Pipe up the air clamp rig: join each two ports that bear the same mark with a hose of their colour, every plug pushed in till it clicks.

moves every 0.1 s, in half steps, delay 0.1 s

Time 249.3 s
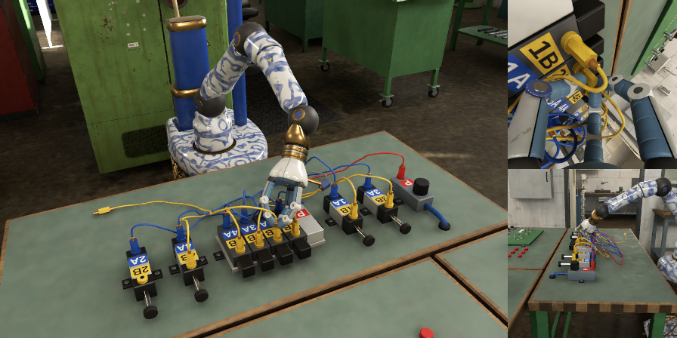C532 R509654440473570434471428436014t500483646i510511647m492510646e495579549

R501538502i492492496m507492496
R501542502
R502540500m505491497
Ri493490496
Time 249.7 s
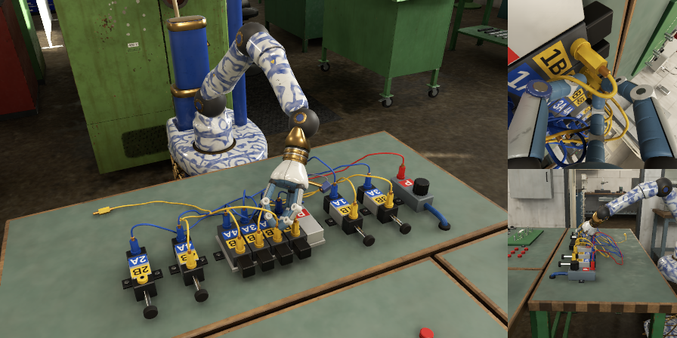C532 R510656441473569433472427437020t500483646i511516647m492516645e497579550

R497520493
R494510488
R493500486
R493494486
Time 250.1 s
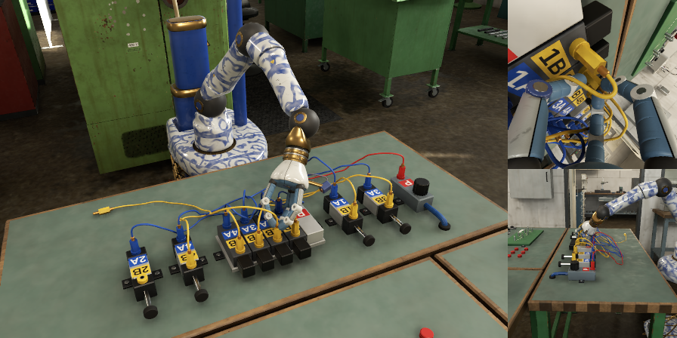C532 R510656440473569433472428437017t500483646i511513646m492512645e497579550

R494492490m505495498
R497494495i493497497
R499496498
Ri493498497m505499498
